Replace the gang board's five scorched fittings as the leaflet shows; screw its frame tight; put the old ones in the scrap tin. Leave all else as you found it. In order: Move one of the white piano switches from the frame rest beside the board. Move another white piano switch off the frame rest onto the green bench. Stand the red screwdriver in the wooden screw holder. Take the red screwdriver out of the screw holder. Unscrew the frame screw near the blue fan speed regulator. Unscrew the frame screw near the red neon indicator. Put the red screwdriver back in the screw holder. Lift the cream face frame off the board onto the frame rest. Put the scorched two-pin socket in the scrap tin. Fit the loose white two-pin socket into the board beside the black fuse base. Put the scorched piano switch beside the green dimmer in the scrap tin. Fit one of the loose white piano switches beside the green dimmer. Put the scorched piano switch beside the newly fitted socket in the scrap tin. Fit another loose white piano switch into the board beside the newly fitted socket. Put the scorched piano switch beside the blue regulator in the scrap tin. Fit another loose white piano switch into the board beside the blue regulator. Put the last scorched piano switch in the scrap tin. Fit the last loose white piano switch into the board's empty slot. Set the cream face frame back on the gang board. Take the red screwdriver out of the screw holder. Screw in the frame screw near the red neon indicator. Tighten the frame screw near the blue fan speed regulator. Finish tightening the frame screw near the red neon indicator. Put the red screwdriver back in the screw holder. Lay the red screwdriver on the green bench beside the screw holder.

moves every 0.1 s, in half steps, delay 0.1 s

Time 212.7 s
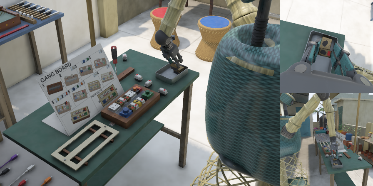C536 R551749680535585540575500434040e580590664

R498536499
R500534500e478526511
R501534498e481528513
R501530498e480526511
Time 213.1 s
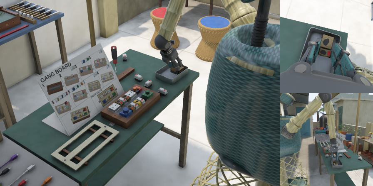C536 R550756680535585540575500434040e574595665

R500520500e487516505
R498506499e496506502
hold
hold
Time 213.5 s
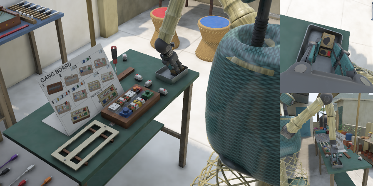C536 R551760680536584540575500434040e572598666

R500506500499500502510
hold
hold
hold
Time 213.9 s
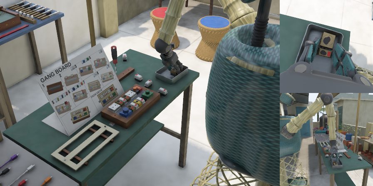C536 R550760680535585540575500434051e571599667

hold
hold
hold
R498472499
